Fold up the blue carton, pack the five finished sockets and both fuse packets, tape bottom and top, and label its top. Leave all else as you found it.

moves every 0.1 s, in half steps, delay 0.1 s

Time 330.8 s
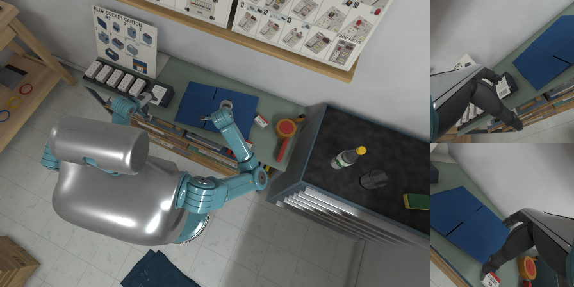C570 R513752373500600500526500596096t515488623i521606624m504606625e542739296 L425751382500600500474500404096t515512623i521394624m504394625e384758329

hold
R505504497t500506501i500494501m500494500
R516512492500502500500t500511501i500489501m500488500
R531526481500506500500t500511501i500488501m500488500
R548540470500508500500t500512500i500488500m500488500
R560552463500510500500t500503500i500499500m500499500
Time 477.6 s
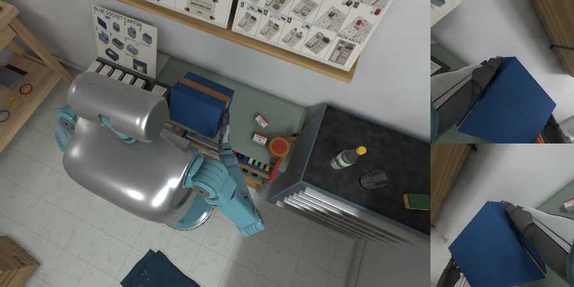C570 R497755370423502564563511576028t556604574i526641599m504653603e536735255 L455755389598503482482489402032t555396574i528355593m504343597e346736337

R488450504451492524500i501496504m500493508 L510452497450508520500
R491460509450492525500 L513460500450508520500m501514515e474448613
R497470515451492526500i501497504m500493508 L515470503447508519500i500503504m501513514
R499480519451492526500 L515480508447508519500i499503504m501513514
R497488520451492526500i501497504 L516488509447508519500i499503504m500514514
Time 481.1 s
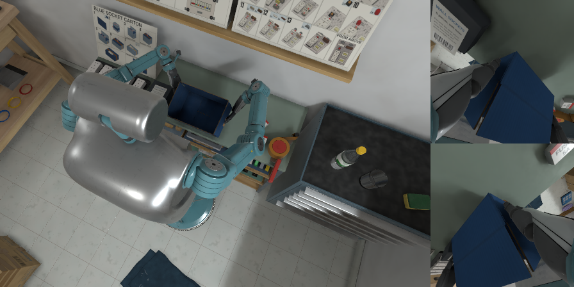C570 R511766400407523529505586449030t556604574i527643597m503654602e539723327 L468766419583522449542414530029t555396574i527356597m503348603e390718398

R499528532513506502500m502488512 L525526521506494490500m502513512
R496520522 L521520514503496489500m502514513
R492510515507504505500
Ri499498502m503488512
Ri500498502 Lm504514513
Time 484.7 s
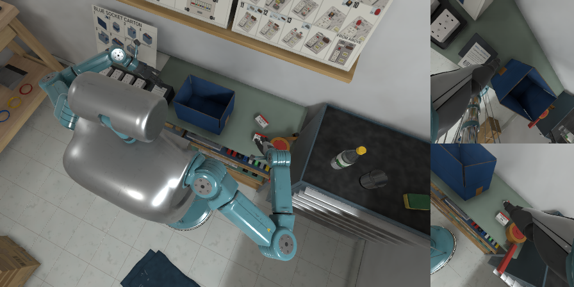C570 R553757324480596482522522595029t556604574i527644597m504653602e552703238 L439741417591521463513404476029t555396574i527356597m504347602e340706383

R511500528514470479500
R506500520509482486500
hold
hold
R500500500
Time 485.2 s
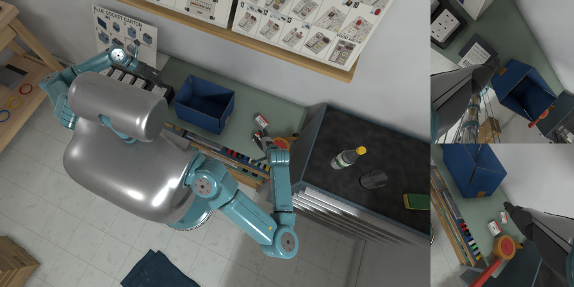C570 R557757330500600491501509600029t556604574i527644597m504653602e554702239 L439741417591521463513404476029t555396574i527356597m504347602e340706383

hold
hold
L502500499502502499500
L507500496508506498500
L512498493515512494500e506518494
L517498489522518490500e510532488
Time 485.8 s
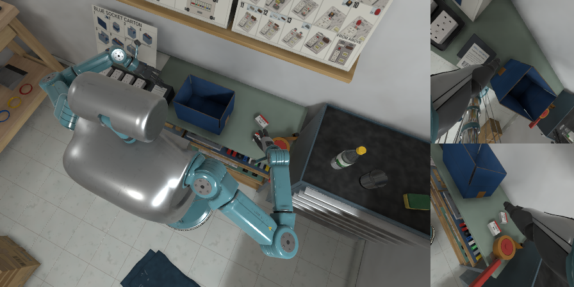C570 R557757330500600491501509600029t556604574i527644597m504653602e554702239 L439741417590522461511405472029t555396574i527356597m504347602e341706383

L519498485530522488500e512542480
L518498486540524485500e513550473
L512500489546524484500e514556463
L503504494552522486500e515562451
L491508500558518489500e514564438
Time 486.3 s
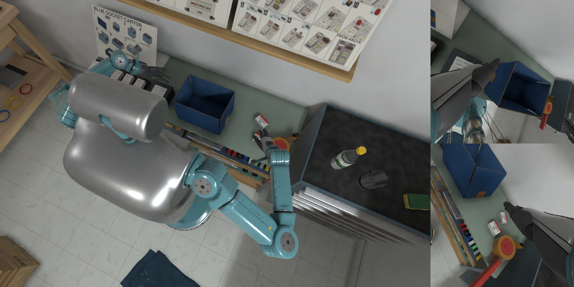C570 R557757330500600491501509600029t556604574i527644597m504653602e554702239 L443741414583526452492419442029t555396574i527356597m505347602e344717378

L472514506563512496500e513566423
L448522514565506504500e510562408
L421534517562500514500e509554398
L396544517559496525500e509542389
L370554511554492537500e508530383
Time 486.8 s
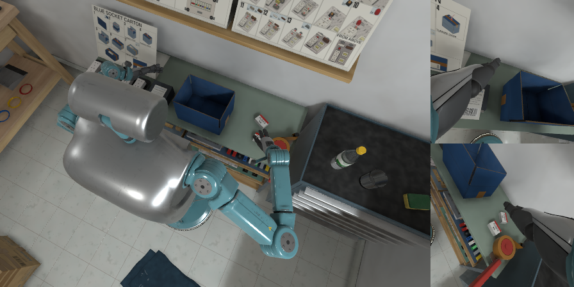C570 R557757330500600491501509600029t556604574i527644597m504653602e554702239 L430748417578553468488462408029t555396574i527356597m505347602e346733357

L347558498546488548500e506518379
L330558482536488558500e507508381
L322552468527488563500e506496388
L322542455517490566500e506486397
L332532445509492563500e506480409
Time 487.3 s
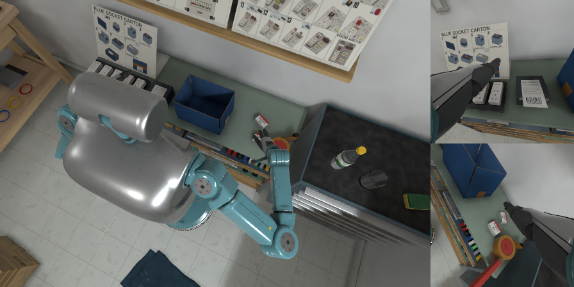C570 R557757330500600491501509600029t556604574i527644597m504653602e554702239 L386763415546589498507495400029t555396574i527356597m505347602e348737326

L350520440502494558500e506478422
L377510443497494549500e505480438
L407502452496496539500e505482454
L442498468497498524500e505488470
L471498484498500513500
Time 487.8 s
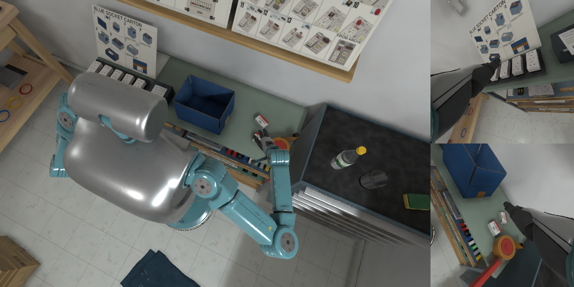C570 R557757330500600491501509600029t556604574i527644597m504653602e554702239 L352767401503600501513500401029t555396574i527356597m505347602e349732306

hold
hold
hold
hold
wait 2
Lt504502501i499501501
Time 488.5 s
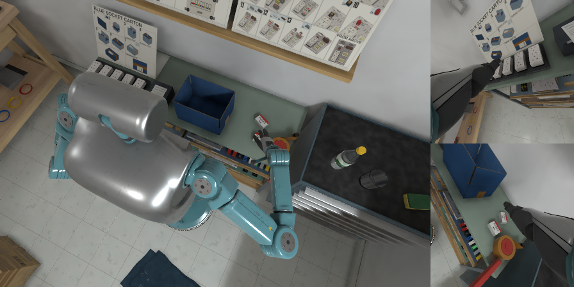C570 R557757330500600491501509600029t556604574i527644597m504653602e554702239 L349767400500600500513500401029t555396574i527356597m505347602e349731305

Lt524521509i498504503m500502501
Lt529554526i496508507m500508505
Lt509586538i495511508m500518506
Lt466602532i496509506m500518503
Lt435589510m500510500
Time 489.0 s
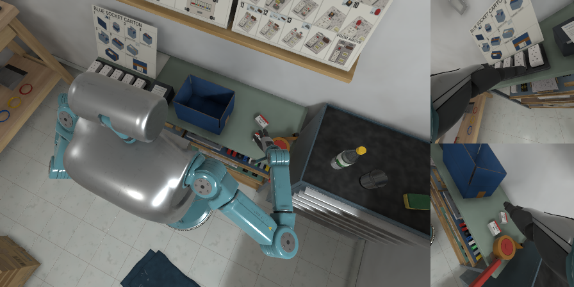C570 R557757330500600491501509600029t556604574i527644597m504653602e554702239 L349767400500600500513500401082t580461607i522367605m505361609e349731305

Lt446556495m500505499
Lt468527489
Lt488511492
B500500499
Lt498502497 B499504493
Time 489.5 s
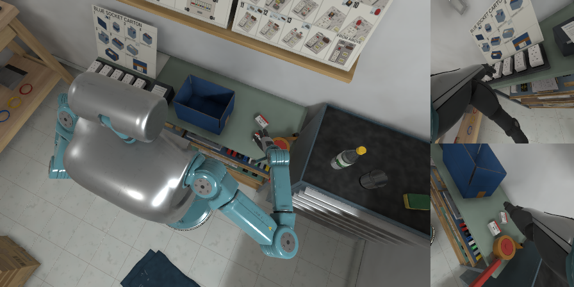C570 R557757330500600491501509600029t556604574i527644597m504653602e554702239 L349767400500600500513500401096t516536608i521370607m505369608e349731305

B496511480
B494518466
B492525453
B490531443
B489536435
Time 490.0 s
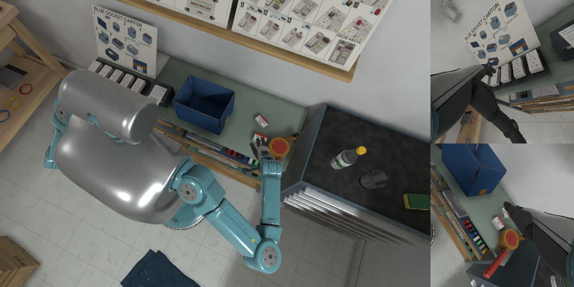C570 R550757318499600491513509599029t556604574i527644597m504653602e540702230 L352766411500600500501500400096t515537607i521370607m505369608e343731315

B489539430
B489540427
B489539428
R501500502 B490537431
B490533438
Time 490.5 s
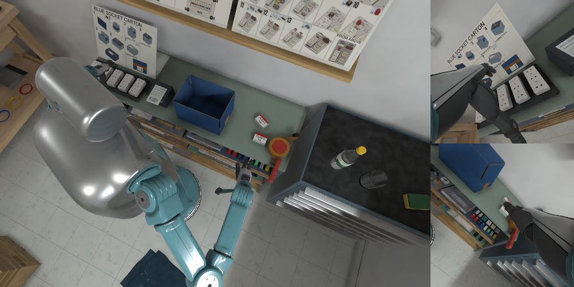C570 R529757294497600492539509592029t556604574i527644597m504653602e496702211 L363767436500600500474500403096t515537607i521370607m505369608e328731345

B491528447
B493522459
B495515471
B498508485
hold
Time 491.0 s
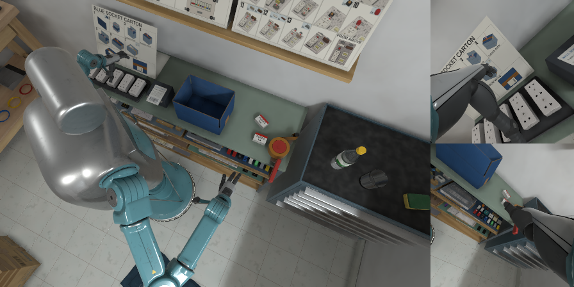C570 R513757282496600493553509584029t556604574i527644597m504653602e464702206 L373767450500600500459500409096t515537607i521370607m505369608e323731368

hold
hold
hold
hold
hold
